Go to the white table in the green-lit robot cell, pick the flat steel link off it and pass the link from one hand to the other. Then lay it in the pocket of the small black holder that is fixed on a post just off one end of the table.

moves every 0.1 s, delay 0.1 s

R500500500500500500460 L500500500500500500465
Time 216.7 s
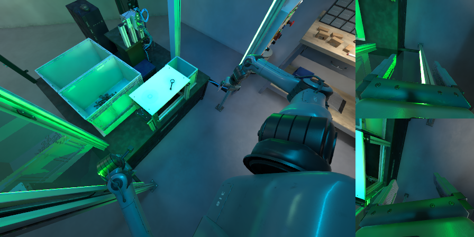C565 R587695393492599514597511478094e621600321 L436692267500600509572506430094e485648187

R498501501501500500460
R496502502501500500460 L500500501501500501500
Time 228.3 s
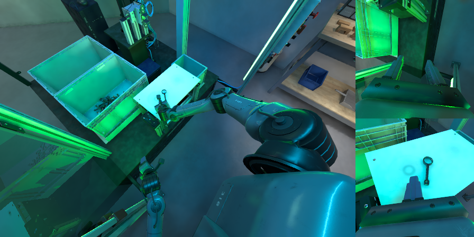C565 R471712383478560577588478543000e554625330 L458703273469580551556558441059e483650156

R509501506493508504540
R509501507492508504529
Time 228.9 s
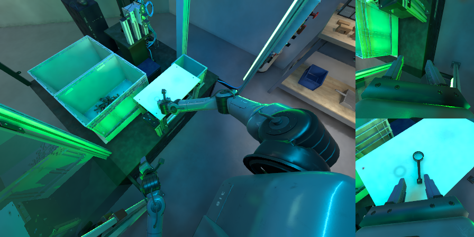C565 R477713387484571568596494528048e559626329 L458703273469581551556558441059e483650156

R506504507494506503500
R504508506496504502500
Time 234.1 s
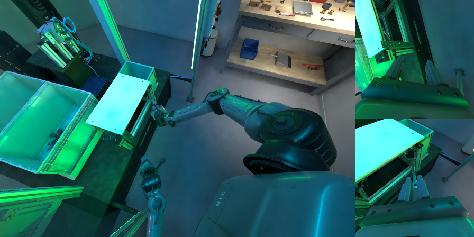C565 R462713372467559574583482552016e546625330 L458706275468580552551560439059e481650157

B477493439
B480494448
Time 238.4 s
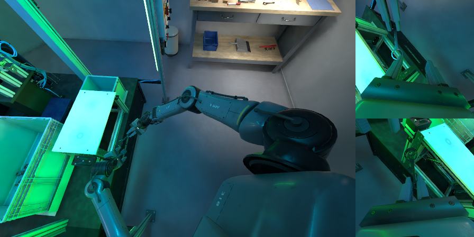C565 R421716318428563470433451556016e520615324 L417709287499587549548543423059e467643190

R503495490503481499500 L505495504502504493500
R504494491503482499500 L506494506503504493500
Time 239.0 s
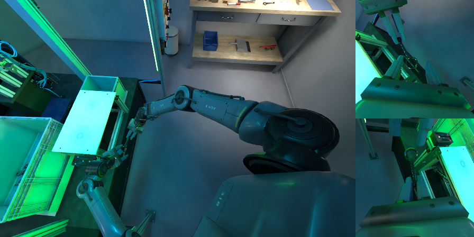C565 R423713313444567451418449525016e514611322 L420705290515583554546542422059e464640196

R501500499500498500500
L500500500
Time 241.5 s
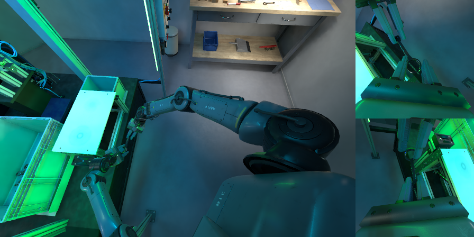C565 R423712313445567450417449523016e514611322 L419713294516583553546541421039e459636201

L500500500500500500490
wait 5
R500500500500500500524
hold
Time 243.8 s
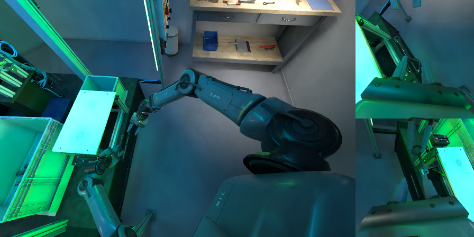C565 R429704319445568451417451525040e518600333 L410711293509580559564541435039e459636200

R498500500500501499500 L476496497504482495500
R498500500500501498500 L476496497504482495500
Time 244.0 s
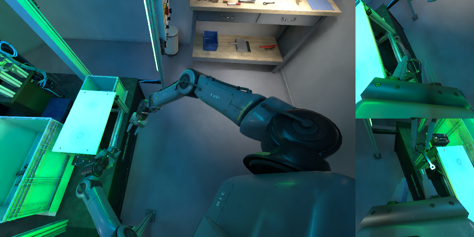C565 R428704319445568451416452526040e518600333 L405711292504579561574539445039e459636200

R498500500 L475496497503482495500
R498500501499501499500 L475496497503482495500
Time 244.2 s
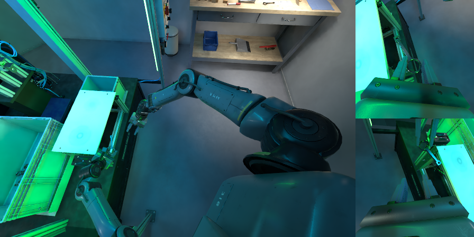C565 R428704319446569451416453527040e518600332 L400710291499577564582537457039e460637200

R498501500 L475496498504482495500
R499501500 L476496497504482496500
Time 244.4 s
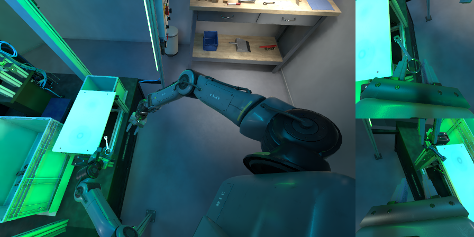C565 R427704320446569451416454528040e517600332 L394709291493576565589534470039e460637200

R499500500500501499500 L476496497503482496500
L477496497504482495500
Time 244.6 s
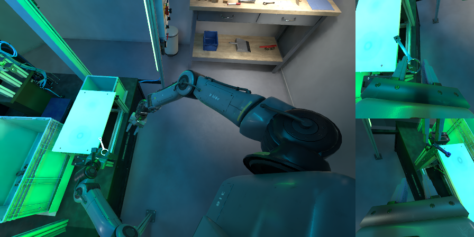C565 R427705319446569451416454528040e517601332 L389708290486574566593532483039e460637201

R499500500 L477496497504482495500e498498502
R499500500 L478498494504482495500e498499502
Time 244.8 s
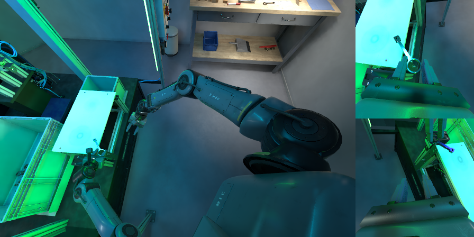C565 R427704319446569452416455528040e517600332 L384708289481573566596528497039e461636202

L478499493504482495500e500499504
R499500500 L481500493504482495500
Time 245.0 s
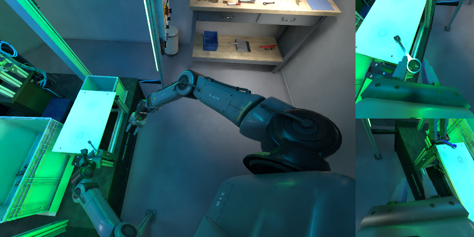C565 R427704319446569452416455528040e517600332 L379707288474572565596524511039e460636202

L482501493503482495500
L483502492503483495500
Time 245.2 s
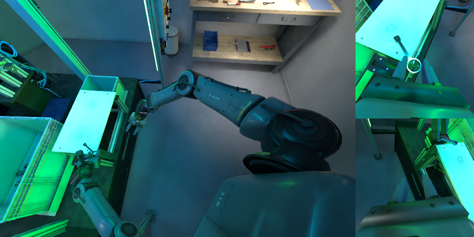C565 R427704319446569452416454528040e517600331 L375707286469571563595520525039e460635203

R500501500500501499500 L484503492504483494500
L484504491504482494500
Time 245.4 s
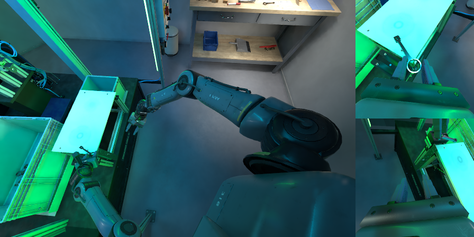C565 R427704319446569452416455529040e517600331 L371708284464571560591515538039e460635205

R499500500 L486504490503482495500
L488505489503483495500
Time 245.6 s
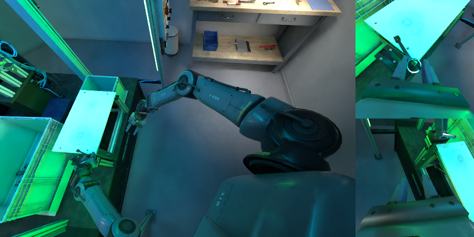C565 R427705319447570452415455529040e517600331 L368709282459571557586509550039e460634206

L490505489503484495500
L491504490502486496500
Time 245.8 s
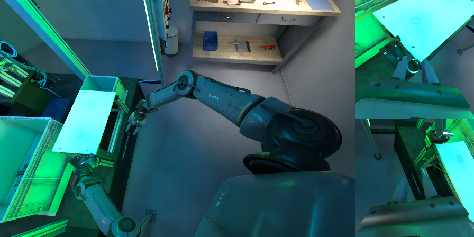C565 R427705319447570452415455529040e516600331 L365710280455571553579505561039e460633207

L494503493501490498500
L497502496501494499500
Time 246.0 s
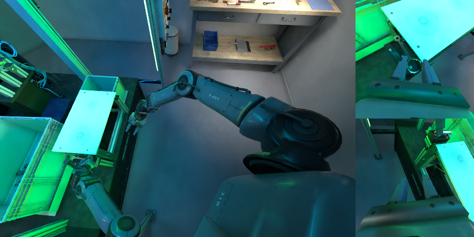C565 R426705319447570452415455529040e516600331 L363711278452572550573502569039e460632208

L499501498500497499500
hold
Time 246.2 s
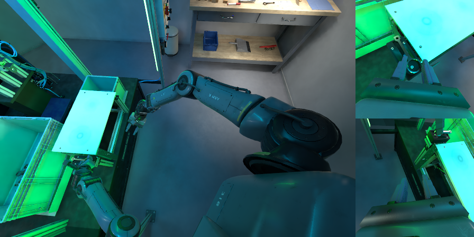C565 R427705319447570452415455529040e516600331 L363712277450572548570501571039e460632209

hold
L500500500
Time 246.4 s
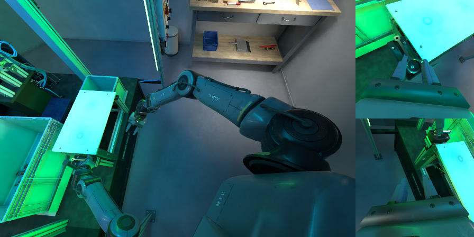C565 R427705319447570452415455529040e516600331 L363711277450572548570501572039e460632209

hold
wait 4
L500502499501499500500
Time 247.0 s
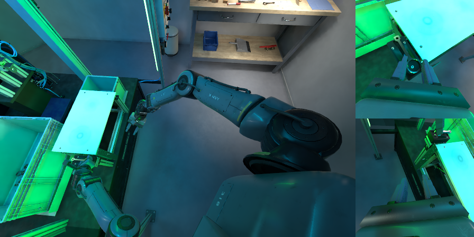C565 R427705319447570452415455529040e516600331 L363712277450572548570501571039e460632209

L499504499
L499506499
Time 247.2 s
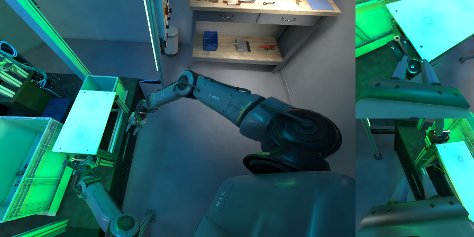C565 R427705320447570452415455529040e516600331 L363712277450572548569500572039e460632209

L499506499501499501500
L499507499
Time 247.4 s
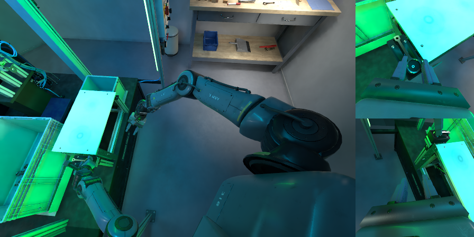C565 R426705319447570452415455529040e516600331 L363714277450572548569500572039e459632209

R500500500 L500506499500500500500
L499504500
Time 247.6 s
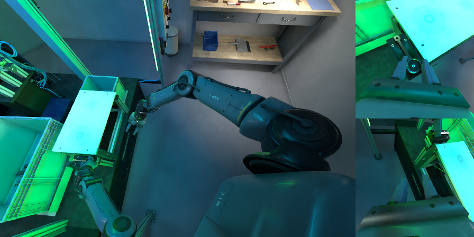C565 R427705319447570452415455529040e516600331 L363715276449571548569500573039e458631208

R499500500499500500500 L500503500
R500500500 L500501500
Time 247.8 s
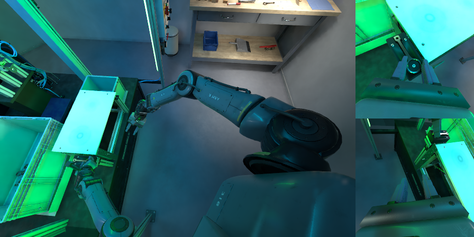C565 R426705319447570452415455529040e516600331 L362716276450572548569500572039e456630208

hold
hold
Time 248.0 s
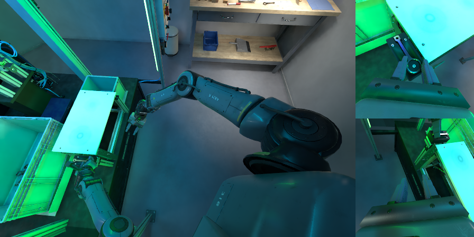C565 R426705319447569452415456530040e516601331 L362716276449572548569500572039e456630208

hold
hold
L501501500500500500516
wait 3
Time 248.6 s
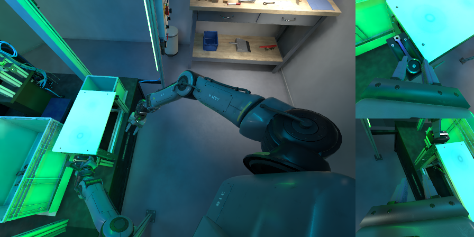C565 R426705319447569452415455530040e516601331 L362716276449572548569500572039e456630208

hold
hold
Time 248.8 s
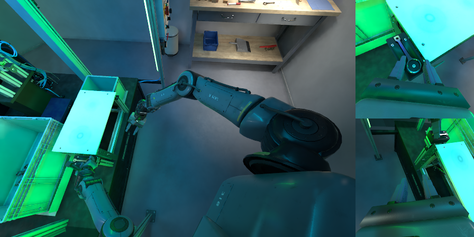C565 R426705319447569452415455530040e516601331 L363716277450572548569500572053e456630208

L498499498
L498495498
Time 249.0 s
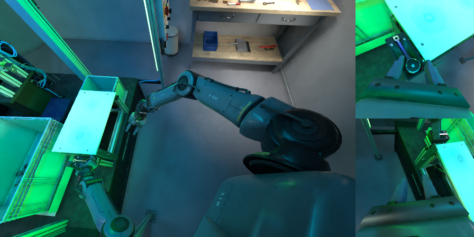C565 R426705320447569452415456530040e516601331 L363716277450572548569500572054e456630208

L499487500
L500479501
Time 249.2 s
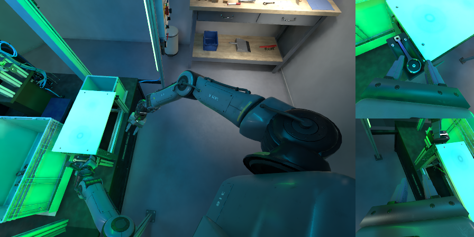C565 R426705319447569452415456530040e516601331 L363715276450572548569500572055e457631208

L500472500e521509501
L500466500e520508501
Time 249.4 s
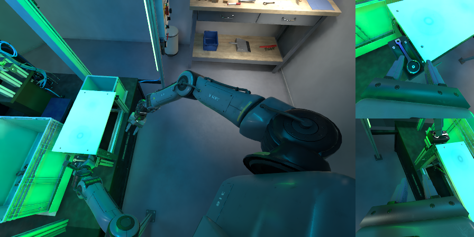C565 R426705319447569452415456530040e516601331 L363711276450572548569500572055e461632209

L500467500e515506500
L500475501e508505497
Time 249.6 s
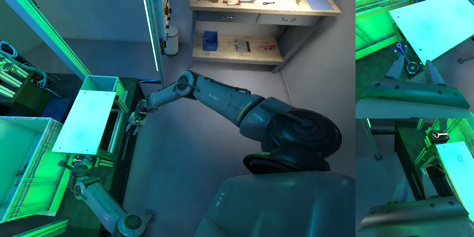C565 R426704319447569452415456530040e516601331 L363703276450572548569500572055e466634209

L500487500e502504495
L499495499
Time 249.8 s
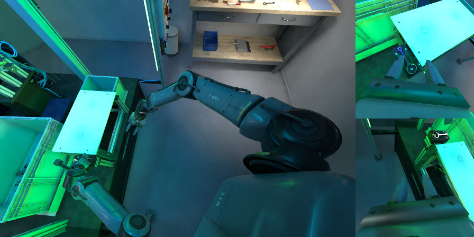C565 R426705320447569452415456530040e516601331 L363698276450572548569500572055e468636209

hold
hold
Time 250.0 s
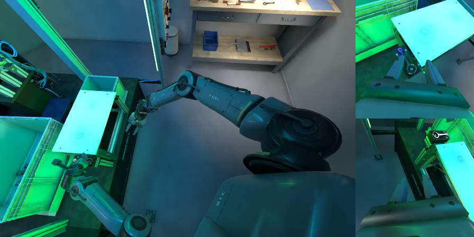C565 R426705319447569452415456530040e516601331 L363696276450572548569500572055e468636208

hold
hold
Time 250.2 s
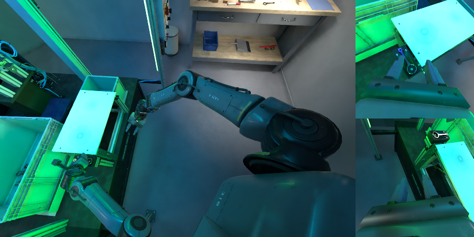C565 R426705319447569452415456530040e516601331 L363696276450572548569500572055e468636208

hold
hold
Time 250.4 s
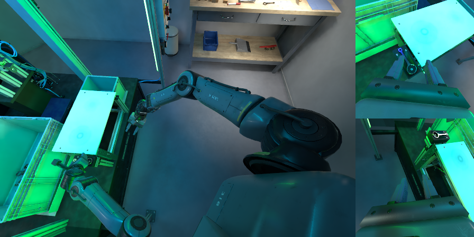C565 R426705319447569452415456530040e516601331 L363696276450572548569500572055e468636208

hold
hold
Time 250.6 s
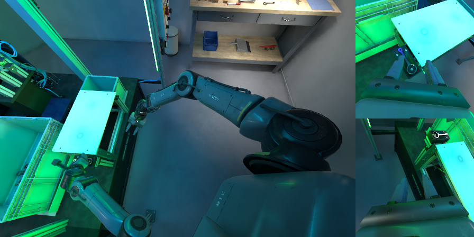C565 R426705319447569452415456530040e516601331 L363696276450572548569500572055e468636208

hold
hold
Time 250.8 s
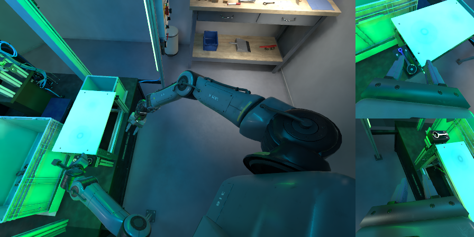C565 R426705319447569452415456530040e516601331 L363696276450572548569500572055e468636208

done
